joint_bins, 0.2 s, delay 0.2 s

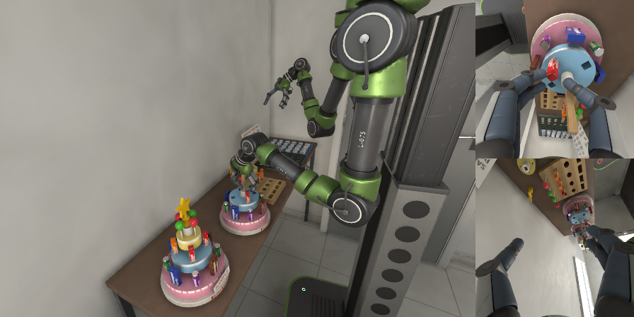R joints 57 16 130 -132 107 19, 409 -439 1262, 31 53 -79, -87 50 0, 100, tips 0 -59 146, 12 58 147, -12 58 147. L joints -24 -9 119 -1 -70 -159, 425 33 1013, -6 -21 -98, 99 -14 -3, 26, tips 0 22 145, 12 -21 146, -12 -21 147. Torso joints 785. Base. Camera 172 773 1514, 32 -85 -42, -94 -34 -5

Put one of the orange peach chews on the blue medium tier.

128 128 128 128 128 128 202 128 128 128 128 128 128 128 128 128 105 117 133 102 133 175 56 128 128 128 128 128 128 128 128 128 128 128 128 128
